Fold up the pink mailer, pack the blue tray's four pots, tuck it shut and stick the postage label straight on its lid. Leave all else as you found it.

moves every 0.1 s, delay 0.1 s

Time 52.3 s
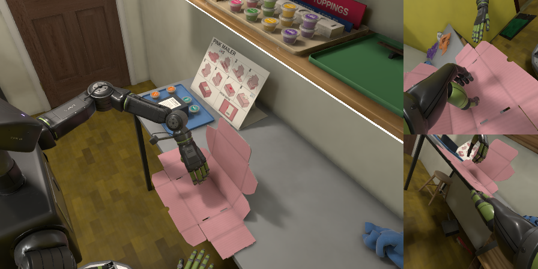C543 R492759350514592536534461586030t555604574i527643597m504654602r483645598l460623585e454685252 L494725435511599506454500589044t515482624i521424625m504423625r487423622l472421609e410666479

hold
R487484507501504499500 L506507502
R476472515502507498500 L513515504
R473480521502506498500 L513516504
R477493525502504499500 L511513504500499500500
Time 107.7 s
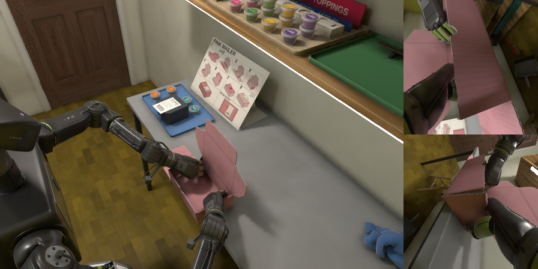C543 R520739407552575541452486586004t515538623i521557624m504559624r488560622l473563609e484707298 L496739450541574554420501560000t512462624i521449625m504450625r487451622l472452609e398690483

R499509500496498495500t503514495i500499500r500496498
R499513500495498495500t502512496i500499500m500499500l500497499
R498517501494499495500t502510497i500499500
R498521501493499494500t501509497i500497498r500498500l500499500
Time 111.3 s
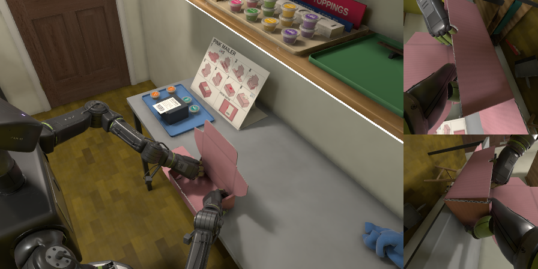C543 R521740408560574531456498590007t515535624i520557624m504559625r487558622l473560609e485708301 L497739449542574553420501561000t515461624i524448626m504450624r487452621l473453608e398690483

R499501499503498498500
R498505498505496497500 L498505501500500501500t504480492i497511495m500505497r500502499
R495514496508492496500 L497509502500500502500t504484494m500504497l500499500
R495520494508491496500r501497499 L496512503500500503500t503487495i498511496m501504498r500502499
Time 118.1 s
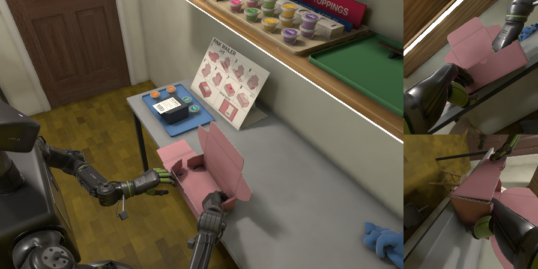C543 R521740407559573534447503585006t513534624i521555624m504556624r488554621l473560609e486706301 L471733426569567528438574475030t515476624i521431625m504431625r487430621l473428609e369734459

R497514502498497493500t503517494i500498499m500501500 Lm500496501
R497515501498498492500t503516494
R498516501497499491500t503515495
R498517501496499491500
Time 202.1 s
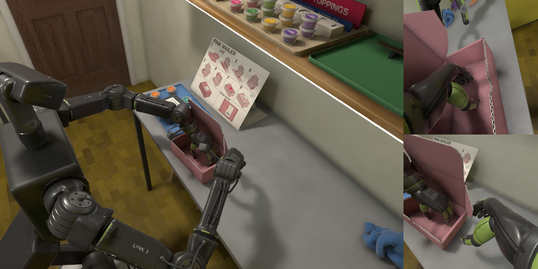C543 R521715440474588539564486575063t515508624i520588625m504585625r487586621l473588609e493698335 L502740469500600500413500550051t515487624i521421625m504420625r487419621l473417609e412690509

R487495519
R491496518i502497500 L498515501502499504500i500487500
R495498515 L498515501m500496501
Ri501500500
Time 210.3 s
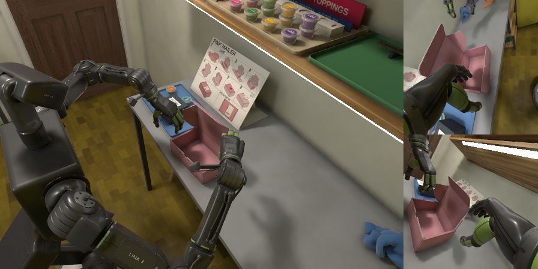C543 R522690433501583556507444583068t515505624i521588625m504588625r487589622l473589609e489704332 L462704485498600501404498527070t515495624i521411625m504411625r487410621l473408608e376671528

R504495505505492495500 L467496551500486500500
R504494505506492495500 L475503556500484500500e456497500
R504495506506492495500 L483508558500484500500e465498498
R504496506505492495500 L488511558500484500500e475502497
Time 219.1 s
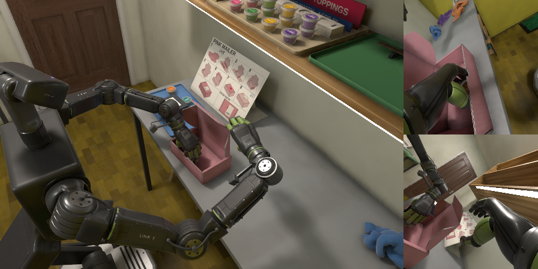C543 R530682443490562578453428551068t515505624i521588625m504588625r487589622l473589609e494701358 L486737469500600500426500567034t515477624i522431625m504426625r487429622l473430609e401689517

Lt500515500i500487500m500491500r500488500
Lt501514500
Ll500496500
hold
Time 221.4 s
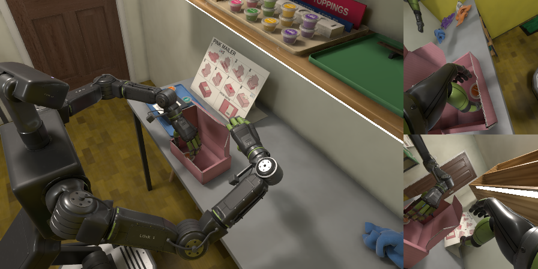C543 R530682443490562578453428551068t515505624i521588625m504588625r487589622l473589609e494701358 L484723470501600500425500566069t515495624i521411625m504411625r487411622l473409608e400682519

L469454528500491500500
L468455529500491500500
L469456529500491500500
L470456529500491500500
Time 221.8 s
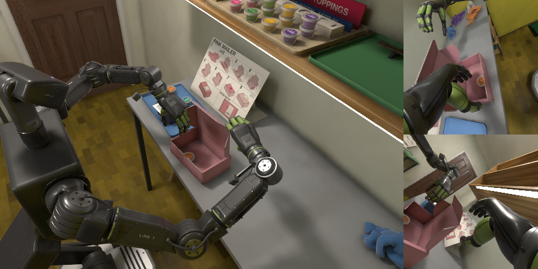C543 R530682443490562578453428551068t515505624i521588625m504588625r487589622l473589609e494701358 L472703481501600500417501556070t515496624i521411625m504411625r487410622l473409608e386672526

L471458533500491500500
L474462538500489500500
L480471544500480500500
L486481548500471500500
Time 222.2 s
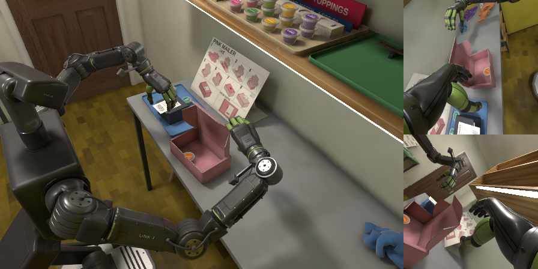C543 R530682443490562578453428551068t515505624i521588625m504588625r487589622l473589609e494701358 L458683498502600501408502540070t515496624i521411625m504411625r487410622l473409608e369665529

L492490552501467499500e479491500
L496496556501465499500
L498498558501464499500
L499499558501464499500
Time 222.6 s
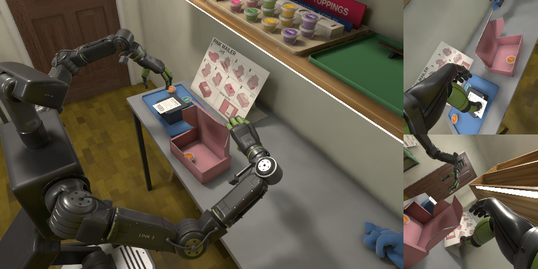C543 R530682443490562578453428551068t515505624i521588625m504588625r487589622l473589609e494701358 L455680522503600502401503490070t515496624i521411625m504411625r487410622l473409608e361662529

L499500557501465499500
L500501557501465498500
L502504554502465499500
L505509549502465499500
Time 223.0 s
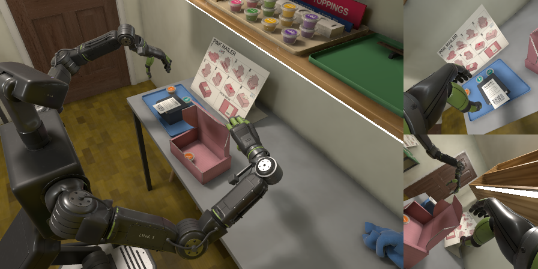C543 R530682444490562578453428551068t515505624i521588625m504588625r487589622l473589609e494701358 L455680545503600503416504446070t515496624i521411625m504411625r487410622l473409608e363662529

L513519540501470499500
L521531530501476499500e531504498
L528541519502482500500
L532547508502487500500
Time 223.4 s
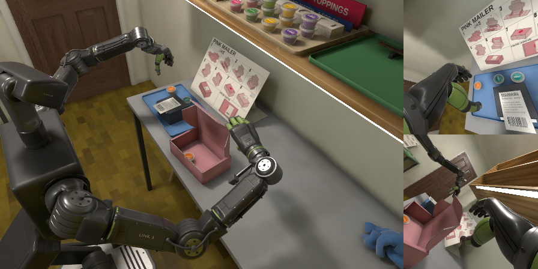C543 R530682444490562578453428551068t515505624i521588625m504588625r487589622l473589609e494701358 L460688564503600505449505414070t515496624i521411625m504411625r487410622l473409608e373663529

L534551502501490500500
L535551500501490499500
L535552499501490499500
L532547498501491500500
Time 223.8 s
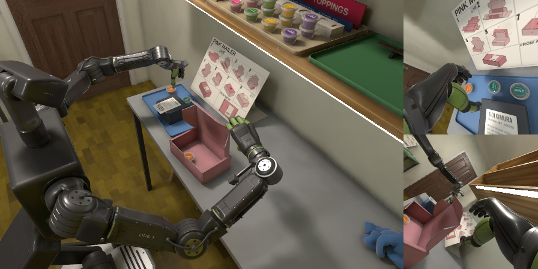C543 R530682444490562578453428551068t515505624i521588625m504588625r487589622l473589609e494701358 L474710568502600506465506406070t515496624i521411625m504411625r487410622l473409608e389670525

L520530498501495500500
hold
hold
hold
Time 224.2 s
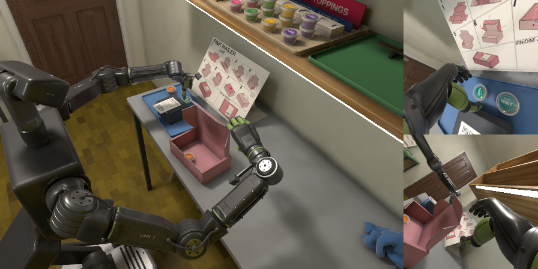C543 R530682443490562578453428551068t515505624i521588625m504588625r487589622l473589609e494701358 L483723568502600507474507404070t515496624i521411625m504411625r487410622l473409608e401676520

L500500498500500500500
hold
L499506499500498500500e504499499
L496518501500495500500
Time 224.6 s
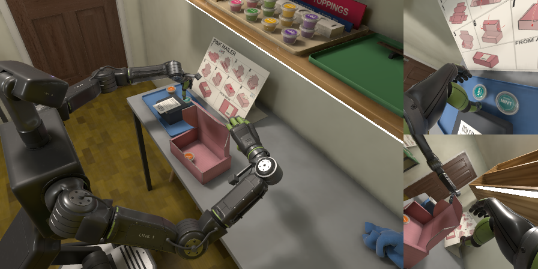C543 R530682443490562578453428551068t515505624i521588625m504588625r487589622l473589609e494701358 L483723568502600507474507404070t515496624i521411625m504411625r487410622l473409608e401676520

L496523501500494500500
L497522500
L499519500500499500500
L499517499
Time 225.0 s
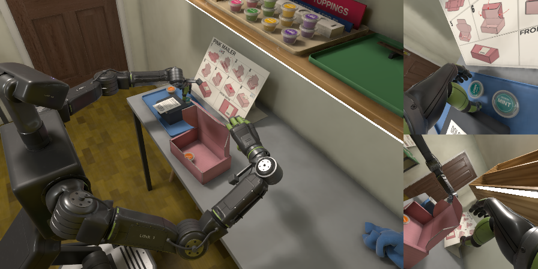C543 R530682443490562578453428551068t515505624i521588625m504588625r487589622l473589609e494702358 L482732568501600507480507402070t515496624i521411625m504411625r487410622l473409608e402679519

L499512499
hold
hold
L499498499t500492500i500508500m500506500r500506500l500506501
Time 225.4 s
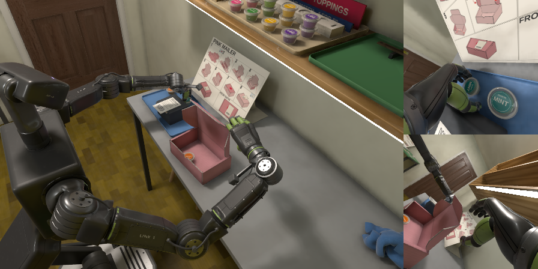C543 R530682443490562578453428551068t515505624i521588625m504588625r487589622l473589609e494702358 L482738568501600507480507402070t515496624i521411625m504411625r487410622l473409608e403682518

Lt500486500i500514500m500512500r500512500l500514501
Lt500487500i500513500m500512500r500512500l499513500
Lt500489500i500512500m500512500r500512500l499510500
Lt500492500i500504500m500505500r500505500
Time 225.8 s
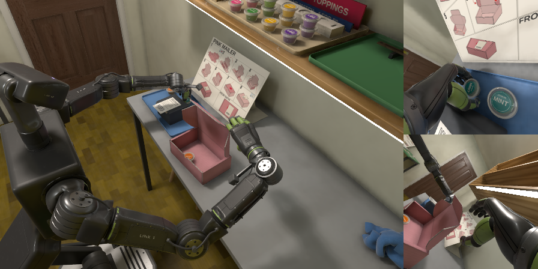C543 R530682443490562578453428551068t515505624i521588625m504588625r487589622l473589609e494702358 L482738568501600507480507402044t515483624i521424625m504423625r487423622l473423609e403682518

Lt500504500i500498500m500505500r500505500l500504500
Lt500499500i500501500m500501500r500504500l500503500
Lt500493499i500506500
Lt501486498i500508499m500502499
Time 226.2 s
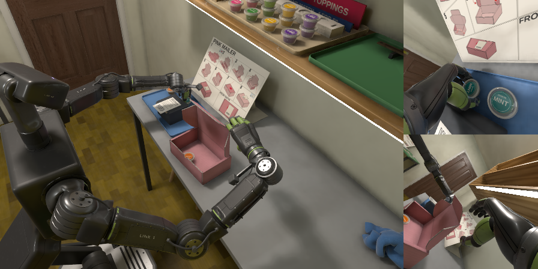C543 R530682443490562578453428551068t515505624i521588625m504588625r487589622l473589609e494702358 L482738568501600507480507402042t515483625i521425625m504427625r487430622l472428609e403682518

Lt501487498i500508499m500504499
Lt501487498i500510499m500506499r500503500l500503500
Lm500506499
Li500510498
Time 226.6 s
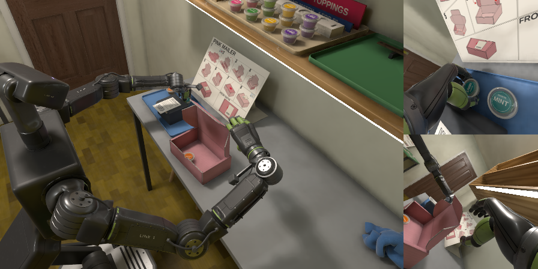C543 R530682443490562578453428551068t515505624i521588625m504588625r487589622l473589609e494702358 L482738568501600507480507402037t515479624i521427625m504428625r487431622l472429609e403682518

hold
hold
L499480499t501488498m500507499r500502500l500502500
L499461499
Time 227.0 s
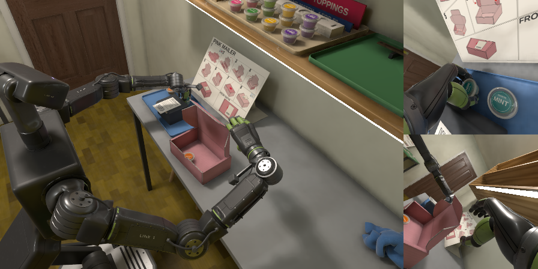C543 R530682443490562578453428551068t515505624i521588625m504588625r487589622l473589609e494702358 L482737568501600507480507402032t515477624i521431625m504430625r487434622l472431609e403680518

L499452499
L497454495m500506498e498478503
L490456484500501500500t500489498
L481458471500502500500t500490498i499505499m501505498
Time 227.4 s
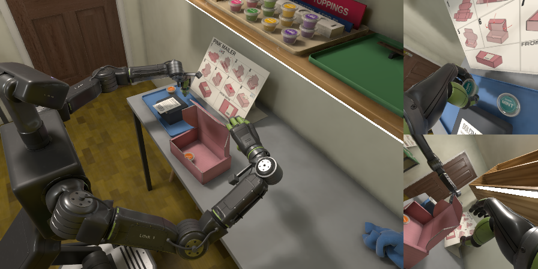C543 R530682443490562578453428551068t515505624i521588625m504588625r487589622l473589609e494702358 L482720568501600507480507402032t516477624i521431625m504430626r487435622l472433609e401674520

L475461463500502500500t500491498
L473463458500502500500
Re500500502 L475464456500503500500e480486507
L477466453500503500500t500490498e486485504
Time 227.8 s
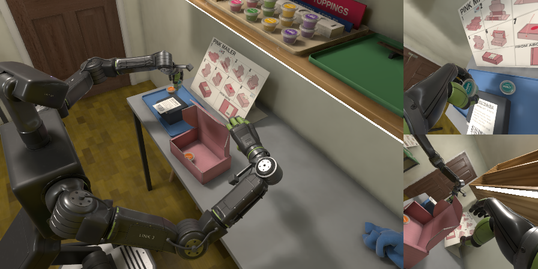C543 R530682443490562578453428551068t515505624i521588625m504588625r487589622l473589609e494701358 L472702553502600508477508403032t516478624i521431625m504430625r487435622l472433609e389668525

L482472448500504501500t500489498e495489501
L489479443500505501500e505491498
L498486441500506500500e512484495
L505493439501508500500e518474491
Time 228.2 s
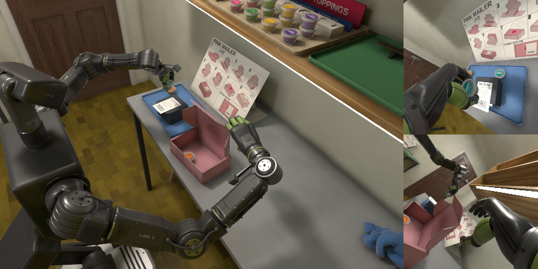C543 R530682443490562578453428551068t515505624i521588625m504588625r487589622l473589609e494701359 L465690527504600509470509405032t516478624i521431625m504430625r487435622l472433609e387660525

L509498437501508500500e522467487
L511500437501508500500e526461481
L511500438501508500500e527458476
L510500439501508500500e530467473
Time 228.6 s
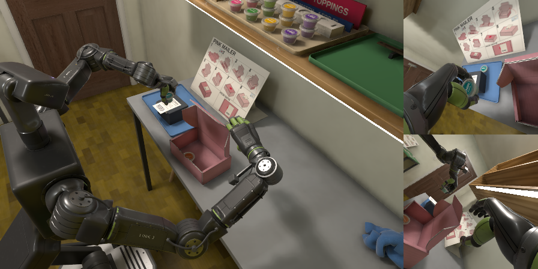C543 R530682443490562578453428551068t515505624i521588625m504588625r487589622l473589609e494702359 L469689504505599510461511409032t516478624i521431625m504430625r487435622l472433609e395648520

L512502440501508500500e533475470
L515506443500508499500e535485469
L523516451500508499500e537500471
L531527463500507500500e537513473
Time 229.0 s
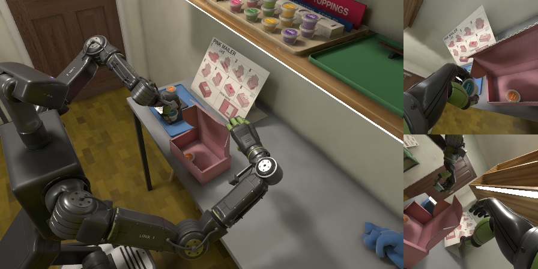C543 R530682443490562578453428551068t515505624i521588625m504588625r487589622l473589609e494701359 L476692475507599511449513415032t516478624i521431625m504430625r487435622l472433609e413637504

L536536480500506500500
L539541495500505499500e526534487
L539545503500504499500e522538490
L535546505500503499500e519534488
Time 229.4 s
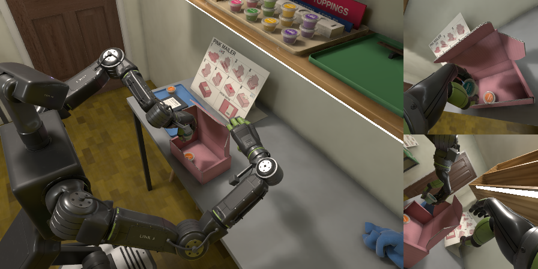C543 R530682443490562578453428551068t515505624i521588625m504588625r487589622l473589609e494702359 L493709467507599511442513420032t516478624i521431625m504430625r487435622l472433609e426650497

L523542505t499489498m500506498e513528491
L512538504e509526494
L505534504e505521497
L501530503
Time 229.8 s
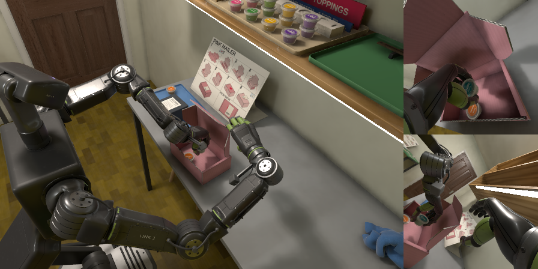C543 R530682443490562578453428551068t515505624i521588625m504588625r487589622l473589609e494702359 L502725469507599511440513421032t515478624i521431625m504430625r487435622l472433609e430658494

L499524502
L499518501t500492499i500504500m500504499
L499509501t500497500i500501500m500502500
Lt500501500i500499500m500499500r500499500l500499500
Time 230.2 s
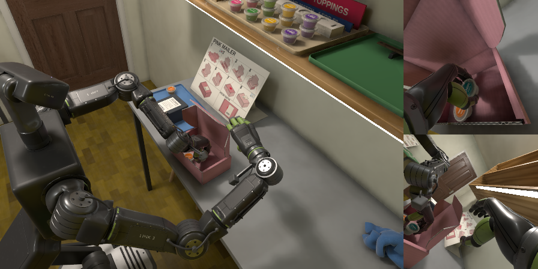C543 R530682443490562578453428551068t515505624i521588625m504588625r487589622l473589609e494702359 L503737469508599511440513421033t515478624i521430625m504430625r487435622l472433609e431666493

Lt500503500i500497500m500497500r500496500l500496500
Lt500505500i500495500m500495500r500494500l500494500
Lt500512500i500487500m500486500r500481500l500484500
Lm500489500l501486500
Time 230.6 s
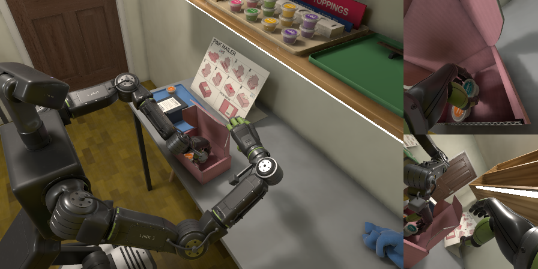C543 R530682443490562578453428551068t515505624i521588625m504588625r487589622l473589609e494702359 L502738469508599511440513421042t515483624i521426625m504425626r487430622l472428610e431666493

hold
Lt500501500l500495499
hold
hold
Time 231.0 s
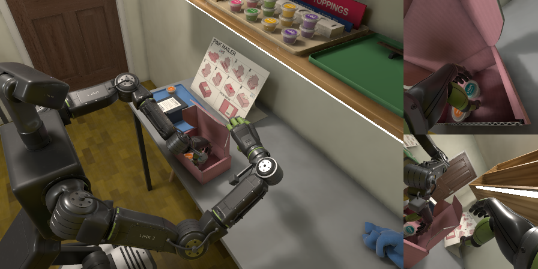C543 R530682443490562578453428551068t515505624i521588625m504588625r487589622l473589609e494702359 L502737469508599511440514421060t515491624i521416625m504416625r487415622l473414609e431666493

hold
L499487500
L498474500t500505500i500495500m500495500r500495500l500496500
L494462499e495476504
L487457499
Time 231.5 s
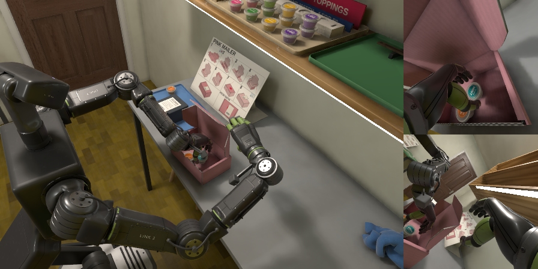C543 R530682443490562578453428551068t515505624i521588625m504588625r487589622l473589609e494702359 L503732469508599511440514421062t515491624i521415625m504415625r487414622l472411609e430663494

L474456501500498500500t500502500
L461458505500497500500
L455459507499496500500e475474521
L454460509499496501500e473474519
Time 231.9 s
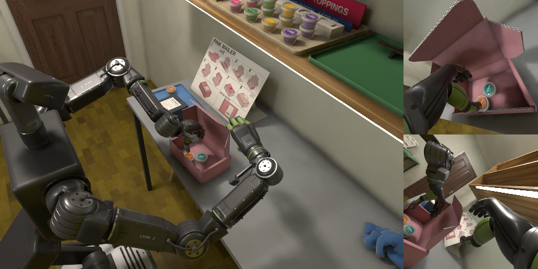C543 R530682443490562578453428551068t515505624i521588625m504588625r487589622l473589609e494702359 L492714470509599511442514420069t515496624i521411625m504411625r487410622l473409609e424651499

L457463517499495501500e469478521
L461469529498493501500e464484524
L470478543497490502500e462493526
L479488554497487502500e464501524
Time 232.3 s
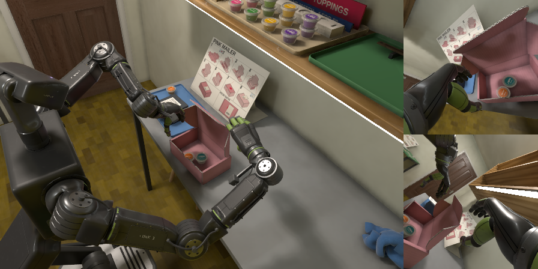C543 R530682443490562578453428551068t515505624i521588625m504588625r487589622l473589609e494702359 L472697479507599509451512414070t515496624i521411625m504411625r487410622l473409609e405641512

L487495559497486501500e467506521
L491499560497487501500e470508518
L493500560497487501500e474509515
L495502560497487501500e480509511
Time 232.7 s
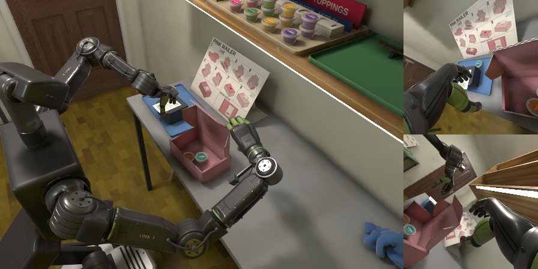C543 R530682443490562578453428551068t515505624i521588625m504588625r487589622l473589609e494702359 L467695505504600505469506405070t515496624i521411625m504411625r487410622l473409609e392644520

L501508557497488501500e490510507
L509514554498488500500
L520522547499491500500
L529530539499495500500
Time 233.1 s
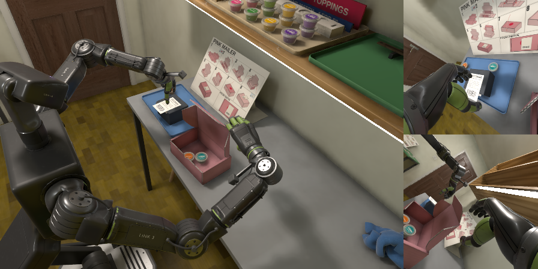C543 R530682443490562578453428551068t515505624i521588625m504588625r487589622l473589609e494701359 L468699527502600501485502401070t515496624i521411625m504411625r487410622l473409609e389648522

L535535532500497500500
L537536527500497500500e540521484
L537535524500497499500e543521479
L535532522501497499500
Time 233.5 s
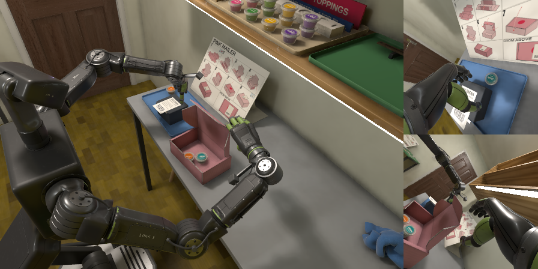C543 R530682443490562578453428551068t515505624i521588625m504588625r487589622l473589609e494702359 L482713544501600499491499400070t515496624i521411625m504411625r487410622l473409609e403656518

L523522513501498499500
L509508503
hold
hold
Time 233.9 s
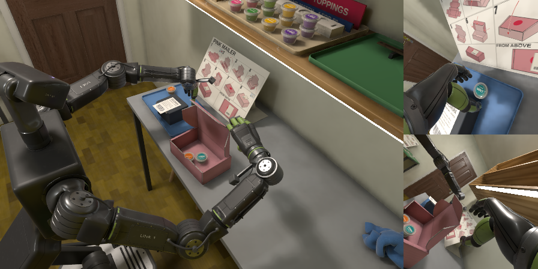C543 R530682443490562578453428551068t515505624i521588625m504588625r487589622l473589609e494702358 L492723551501600500495500400070t515496624i521411625m504411625r487410622l473409609e414663511

hold
hold
L500500499
L500500499
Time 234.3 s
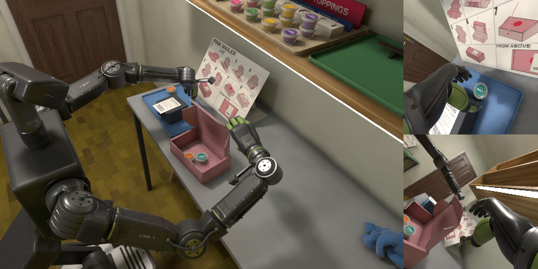C543 R530682443490562578453428551068t515505624i521588625m504588625r487589622l473589609e494702358 L492723550502600500495500400070t515496624i521411625m504411625r487410622l473409609e414664511

L500499499
hold
hold
L500512499
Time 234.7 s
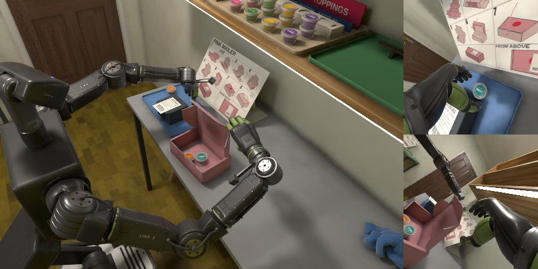C543 R530682443490562578453428551068t515505624i521588625m504588625r487589622l473589609e494702358 L492723550502600500495500400070t515496624i521411625m504411625r487410622l473409609e415664511

L501524500
L500526500
L500520501
L499516500
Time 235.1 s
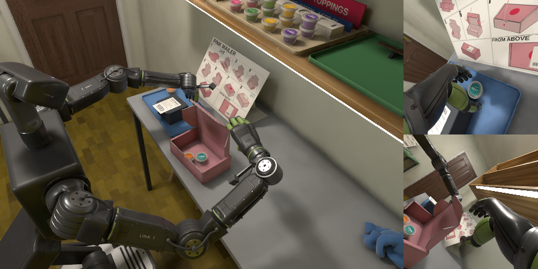C543 R530682443490562578453428551068t515505624i521588625m504588625r487589622l473589609e494702358 L493732550502600500494500400070t515496624i521411625m504411625r487410622l473409609e417670510

L498514499
L499508499
L499503500
hold
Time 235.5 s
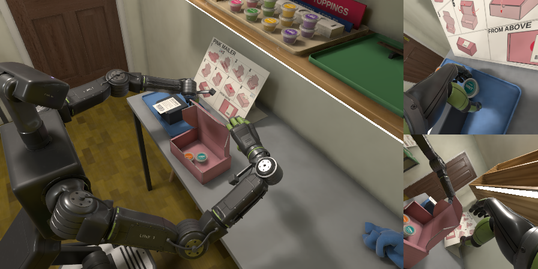C543 R530682443490562578453428551068t515505624i521588625m504588625r487589622l473589609e494702358 L493738550502600500494500400070t515496624i521411625m504411625r487410622l473409609e417672509

Lt500493500i500507500m500506500r500506500l500505501
Lt500487500i500513500m500512500r500512500l500512501
Lt500488500i500513500m500512500r500512500l500512500
Lt500489500i500512500m500512500r500512500l500509499
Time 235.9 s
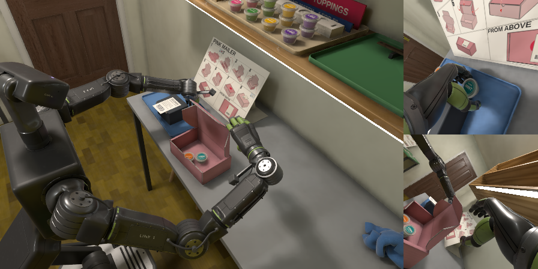C543 R530682443490562578453428551068t515505624i521588625m504588625r487589622l473589609e494702358 L493738551502600500494500400057t515489624i521418625m504417626r487416622l473416610e417672509

Lt500491500i500505500m500506500r500505500
Lt500503500i500499500m500506500r500505500l500505500
Lt501498499i500502499m500501499r500505500l500505500
Lt501491498i500505499m500502498
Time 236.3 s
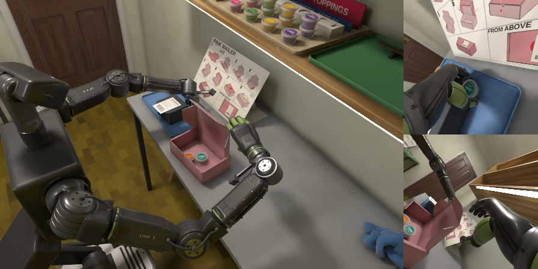C543 R530682443490562578453428551068t515505624i521588625m504588625r487589622l473589609e494702358 L493738551502600500494500400041t515483625i521426625m504426626r487427622l473425609e417672509

Lt501484498i500507499m500502499
Lt500487498
Lt500488498i500507499m500506499r500503499l500502500
Lt499492498i500507499m500508498l500504500
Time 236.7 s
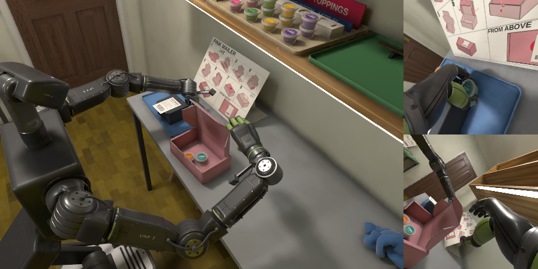C543 R530682443490562578453428551068t515505624i521588625m504588625r487589622l473589609e494702358 L493738551502600500494500400032t516476623i521431625m504427625r487431622l473429609e417672509

hold
Lt499490498
Lm501506499l500502500
L498498499t500489498
